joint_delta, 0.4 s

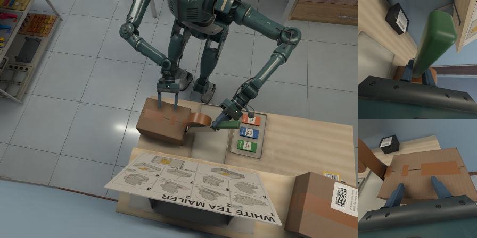R joints 71 -1 -85 80 -161 62 68, 567 167 129, 76 36 -55, 43 -90 0, 70. L joints 88 87 -97 99 -72 11 40, 569 441 220, 91 -26 -33, 15 -54 83, 22. Torso joints 346. Base. Camera 923 539 1228, -28 -24 -93, -52 85 -7

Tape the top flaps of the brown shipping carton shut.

R497498493485513494496500 L597471452548163584807478 T501 B500500500
